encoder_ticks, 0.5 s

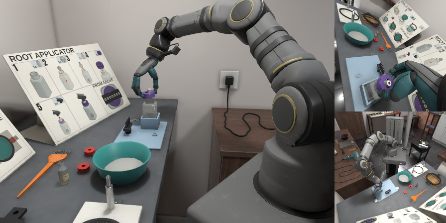R joints 36 51 41 59 -1 76 -76, 561 -53 131, -13 -9 -99, 35 93 -13, 35, tips 14 15 105, 20 63 105, 5 62 105. Torso joints 530. Base. Camera -40 439 357, 67 -65 -36, -70 -72 0
2461,2627,2511,2718,2039,2910,1188,35,14,15,105,20,63,105,5,62,105,530,0,0,2048

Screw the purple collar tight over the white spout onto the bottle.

2560,2591,2562,2841,2097,2809,1105,20,16,46,95,18,47,101,5,48,100,530,0,0,2048
